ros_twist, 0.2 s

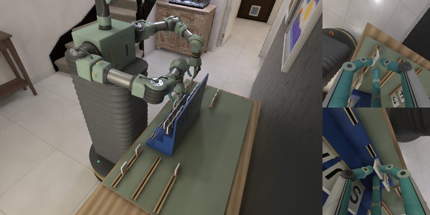R 406 115 82, 6 -3 -100, -53 85 -6, 20, tips 0 -17 146, 16 9 147, -16 9 147. L 390 441 88, 5 0 -100, 50 86 2, 20, tips 0 18 146, 15 -9 146, -15 -9 146. Base. Camera 704 -700 804, -33 67 -67, 88 48 4

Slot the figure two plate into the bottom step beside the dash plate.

right_twist: {linear: {x: -0.005, y: -0.023, z: 0.071}, angular: {x: 0.00, y: 0.00, z: 0.00}}
right_gripper: {position: 0.020}
right_thumb: {thumb_x: 0.000, thumb_y: 0.000, thumb_z: 0.000}
right_index: {index_x: 0.000, index_y: 0.000, index_z: 0.000}
right_middle: {middle_x: 0.000, middle_y: 0.000, middle_z: 0.000}
left_twist: {linear: {x: 0.000, y: 0.000, z: 0.000}, angular: {x: 0.00, y: 0.00, z: 0.00}}
left_gripper: {position: 0.020}
left_thumb: {thumb_x: 0.000, thumb_y: 0.000, thumb_z: 0.000}
left_index: {index_x: 0.000, index_y: 0.000, index_z: 0.000}
left_middle: {middle_x: 0.000, middle_y: 0.000, middle_z: 0.000}
cmd_vel: {linear: {x: 0.000, y: 0.000}, angular: {z: 0.00}}
